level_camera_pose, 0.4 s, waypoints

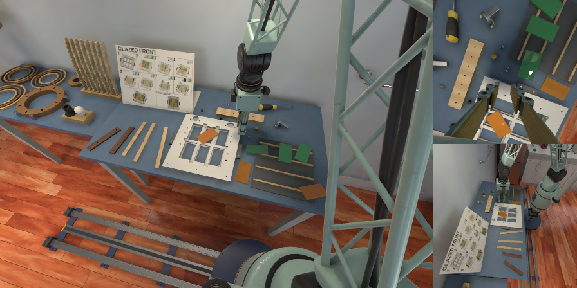R 115 636 533, 0 100 1, -1 1 -100, 35. Base. Camera 1582, 0 82 57, 100 0 0
R529659383500600501499501400035 B500500500

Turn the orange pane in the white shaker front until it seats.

R502659384500600500545500411035
